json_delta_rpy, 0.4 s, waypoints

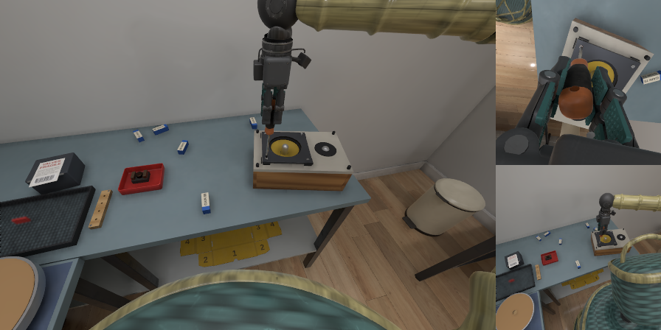R 599 -31 287, -1 -1 -100, 100 8 -1, 30. Base. Head 3 46. Camera 130 4 568, 69 4 -72, 6 -100 0

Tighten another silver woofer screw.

{"arm": {"position": {"x": -0.4, "y": 1.0, "z": -3.2}, "rotation": {"roll": -0.3, "pitch": -0.2, "yaw": -49.4}, "grip": 0.00}}
